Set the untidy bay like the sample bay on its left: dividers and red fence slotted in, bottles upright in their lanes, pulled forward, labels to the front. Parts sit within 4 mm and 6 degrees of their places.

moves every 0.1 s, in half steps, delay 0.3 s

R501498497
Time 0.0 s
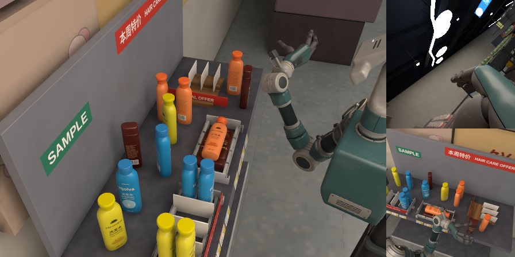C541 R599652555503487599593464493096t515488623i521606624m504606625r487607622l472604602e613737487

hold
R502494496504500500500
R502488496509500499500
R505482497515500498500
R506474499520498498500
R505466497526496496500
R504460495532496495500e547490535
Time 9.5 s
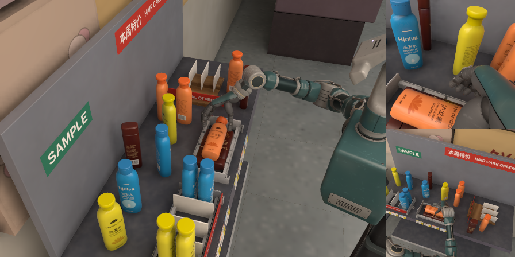C541 R527715501488587452403501525079t515500625i521594625m504594625r488595622l472596607e634700528

R502540487t500495499i500502499m500501500
R501526490t500499500i500499500m500497500r500497500l500498501
R499514491t500498500m500499500r500494500l500495502
R499508494t500510500i500494500m500497500r500494500
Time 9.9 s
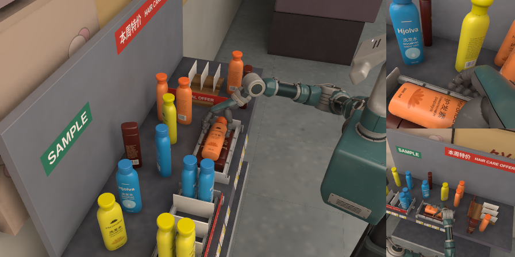C541 R527724500487586451403500525066t515509625i521589626m504591625r488593622l472594608e636703526

R500504496t500500499i500498500r500499500l500499500
Rt500503500i500498500m500498500r500498500
Rt501513499i500494500m500495500r500495500
Rt501525497i500487499m500491499r500498500l500501500
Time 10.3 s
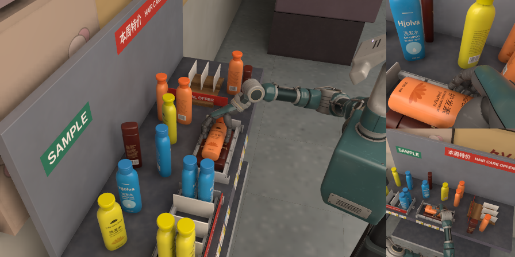C541 R527727499487586451403499525064t515510625i521587625m504589625r488588622l472590609e636704526

Rt501525497i500487499r500495500
R501500497500502500500t501525496i500487499m500494499l500499500
R499496498i499486499m500493499
R499476498t501528494i499482498m500489499r500496500l500498501
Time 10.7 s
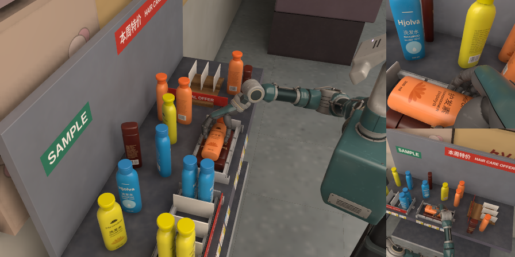C541 R527727499487586451403500525057t516512624i521584625m504585625r488585622l473589609e636704526

R498452497504498502500
R494434494511490507500
R489430493522482513500
R481436488535472519500
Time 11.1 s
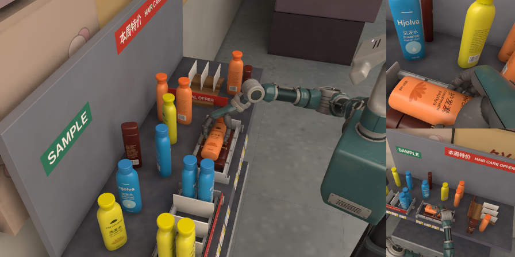C541 R527725499487586451403500526056t515513624i521583625m504584625r487583622l473588609e635703526

R477446486543466525500
R475452485549462527500
R475454485549460527500t502529494r500496499l500501500
R475456485552458527500
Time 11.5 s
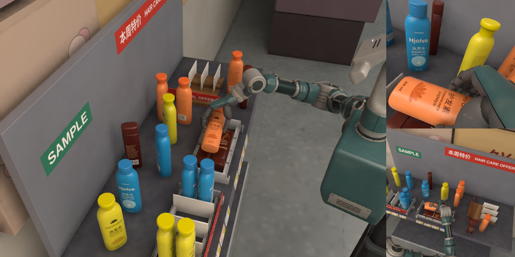C541 R524712498484593466401486509055t515513625i521583625m504584625r487583622l473588610e630699528

R472462484550458528500
R466474483550458528500
R459490483550458528500
R457498484552460527500
